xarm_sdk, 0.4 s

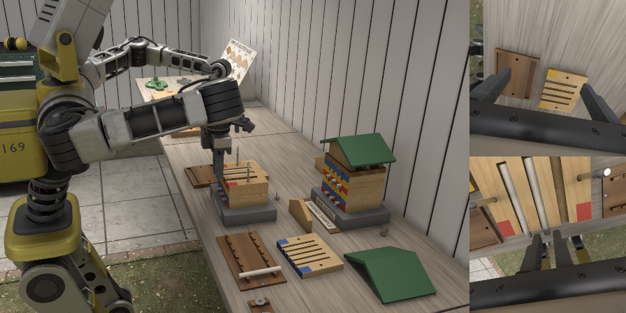R 414 -15 125, 0 0 -100, -8 -100 0, 18. L 510 270 131, 0 0 -100, 100 2 0, 110. Base. Camera 85 -1072 666, 31 86 -41, 94 -33 1
right.set_servo_cartesian([413.7, -15.5, 125.3, -179.8, -0.1, -4.3])
right.set_gripper_position(142)
left.set_servo_cartesian([509.5, 269.8, 131.0, -179.8, 0.2, 91.3])
left.set_gripper_position(850)
base.move(0.0, 0.0, 0.0)

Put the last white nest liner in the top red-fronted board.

right.set_servo_cartesian([403.8, -61.5, 133.0, -179.8, -0.2, -3.9])
left.set_servo_cartesian([509.4, 269.8, 131.1, -179.8, 0.2, 91.3])
base.move(0.2, 0.0, 0.0)
